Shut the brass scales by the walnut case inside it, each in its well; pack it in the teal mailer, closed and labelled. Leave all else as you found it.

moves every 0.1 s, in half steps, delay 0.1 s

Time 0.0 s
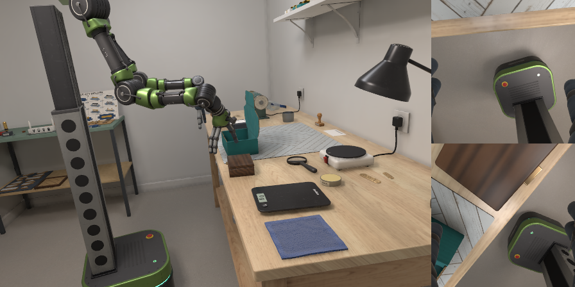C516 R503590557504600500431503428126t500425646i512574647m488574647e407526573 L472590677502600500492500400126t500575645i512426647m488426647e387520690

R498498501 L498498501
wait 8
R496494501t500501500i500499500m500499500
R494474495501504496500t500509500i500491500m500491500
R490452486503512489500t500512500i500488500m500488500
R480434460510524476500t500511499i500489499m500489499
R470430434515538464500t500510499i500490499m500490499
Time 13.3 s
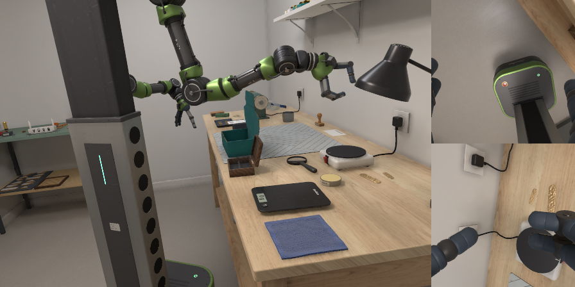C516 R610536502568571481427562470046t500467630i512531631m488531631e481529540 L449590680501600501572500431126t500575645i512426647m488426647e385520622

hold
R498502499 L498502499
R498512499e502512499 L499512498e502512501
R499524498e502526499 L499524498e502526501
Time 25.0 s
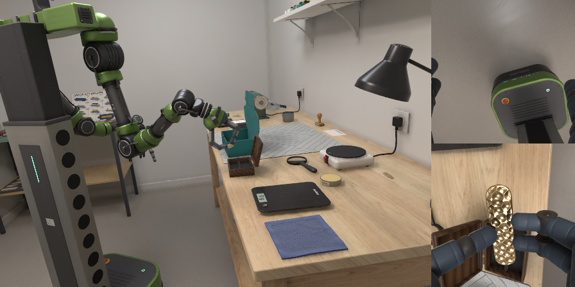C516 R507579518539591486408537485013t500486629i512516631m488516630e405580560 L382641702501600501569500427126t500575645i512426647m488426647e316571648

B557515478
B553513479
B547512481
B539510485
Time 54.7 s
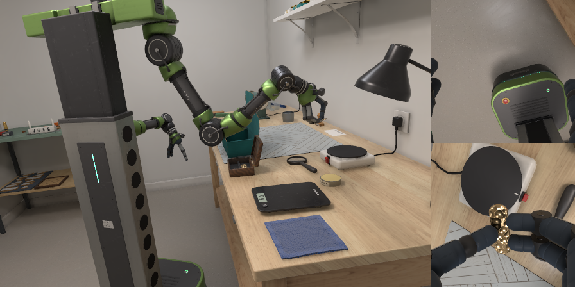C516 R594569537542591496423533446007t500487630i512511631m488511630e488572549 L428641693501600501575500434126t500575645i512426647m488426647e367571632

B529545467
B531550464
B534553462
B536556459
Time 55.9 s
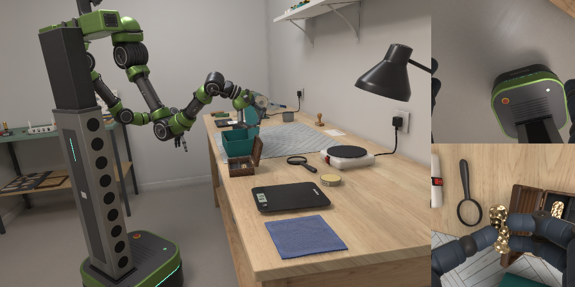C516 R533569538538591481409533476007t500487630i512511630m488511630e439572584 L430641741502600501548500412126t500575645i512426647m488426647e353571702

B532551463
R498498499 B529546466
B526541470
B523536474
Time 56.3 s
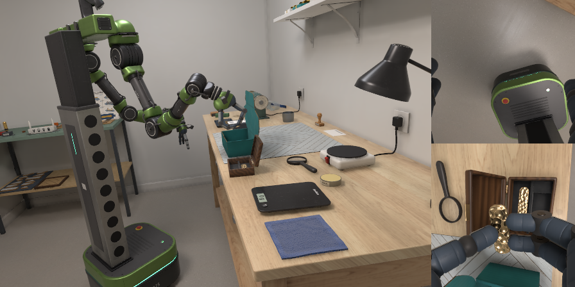C516 R514568543536591477407533486007t500487630i512511630m488511630e426572599 L434641756502600501538500408126t500575645i512426647m488426647e353571726

B519531478
B515524483
B511518487
B506511492
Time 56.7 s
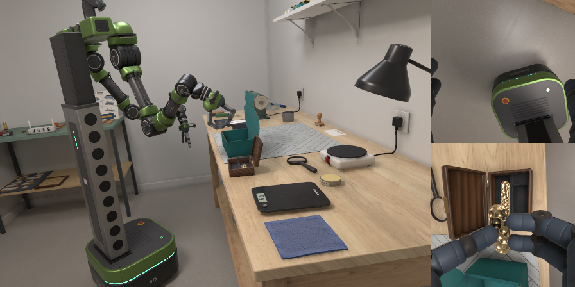C516 R504568547534591475406533491007t500487630i512511630m488511630e419572609 L437641764502600500533500405126t500575645i512426647m488426647e354571741

B502505496
hold
hold
hold
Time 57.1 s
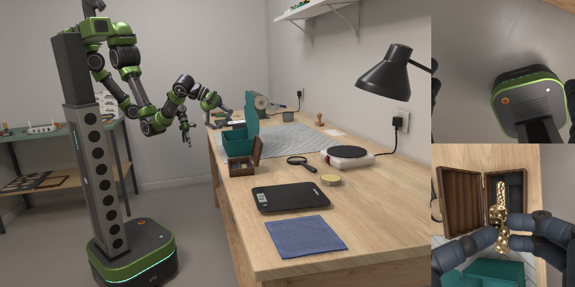C516 R502569546534591475406533492007t500487630i512511630m488511630e417572611 L437641765502600501531500405126t500575645i512426647m488426647e354571744

hold
hold
hold
hold
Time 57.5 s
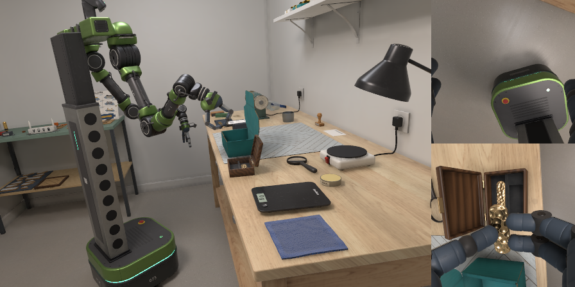C516 R503569547534591475406533492007t500487630i512511630m488511630e417572611 L438641765502600501532500405126t500575645i512426647m488426647e354571744

hold
R489534491500502500500
R481562485
R480560487500502500500
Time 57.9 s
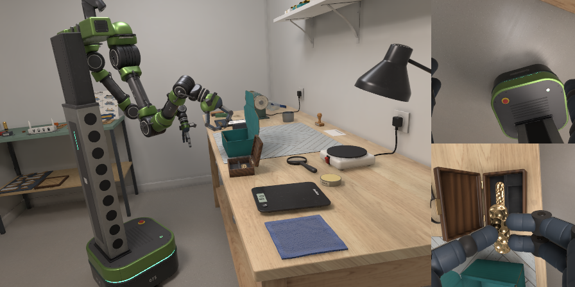C516 R501574545534591475406533493007t500487630i512511630m488511630e415573612 L438641765502600501531500405126t500575645i512426647m488426647e354571744

hold
hold
R496500501
hold
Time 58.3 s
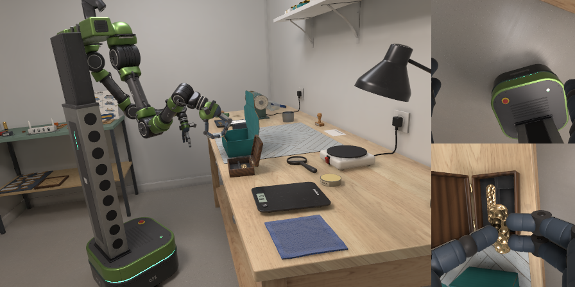C516 R500578544534591475406533493007t500487630i512511630m488511630e413574613 L438641765502600501531500405126t500575645i512426647m488426647e354571744

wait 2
R504504499504502507500
R510514499509502518500
R522532498513502532500
R533548499517500539500
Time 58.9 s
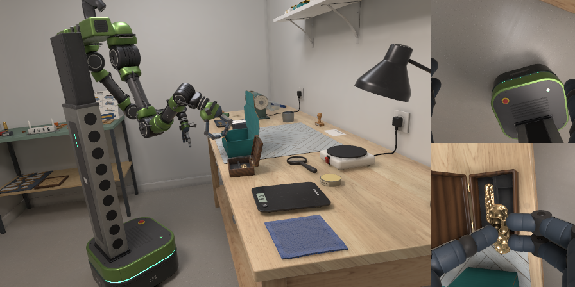C516 R501579544530593476405529495007t500487630i512511630m488511630e415573612 L438641765502600501531500405126t500575645i512426647m488426647e354571744

R541564498521502544500
R544572500522502546500
R541578498522502548500
R533576499519502544500
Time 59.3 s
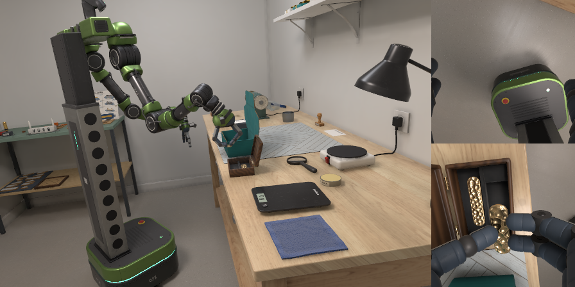C516 R508592544501599490400501498007t500487630i512511630m488511630e431563603 L438641765502600501531500405126t500575645i512426647m488426647e354571744

R521566500516500535500
R509556502511500524500
R501546502
R496538501
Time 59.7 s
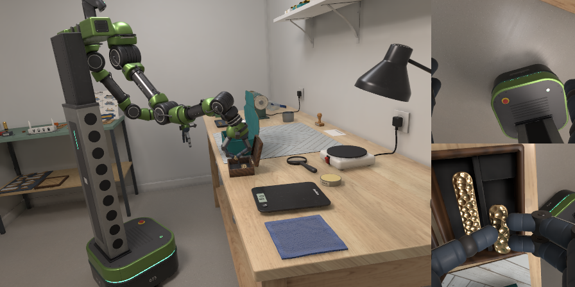C516 R512603544481598499402481497007t500487630i512511630m488511630e438555599 L438641765502600501531500405126t500575645i512426647m488426647e354571744

R496530499500500500500
R496522499
R498512499
hold
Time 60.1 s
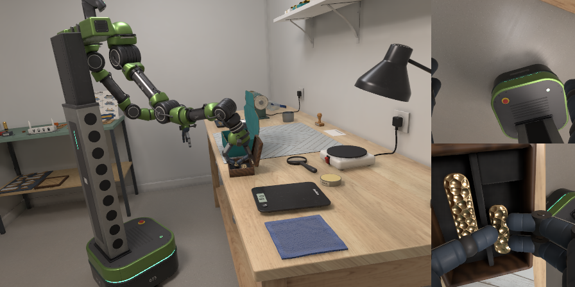C516 R512609544479598500402479497007t500487630i512511630m488511630e439555599 L437641765502600501531500405126t500575645i512426647m488426647e354571744

hold
hold
Rt500506497i500496498m500497499
Rt500499500i500499500m500499500
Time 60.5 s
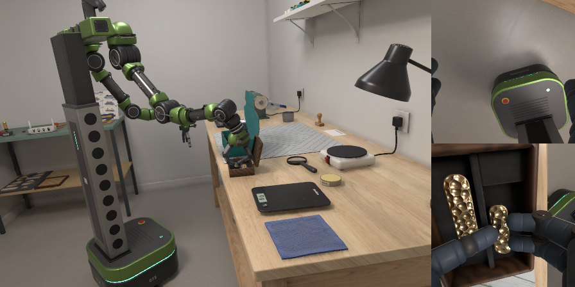C516 R512609544479598500402479497007t500487630i512512631m488511630e439555599 L438641765502600501531500405126t500575645i512426647m488426647e354571744

Rt500498500i500502500m500501500
Rt500497500i500503500m500503500
Rt500496500i500504500m500505500
Ri500504500
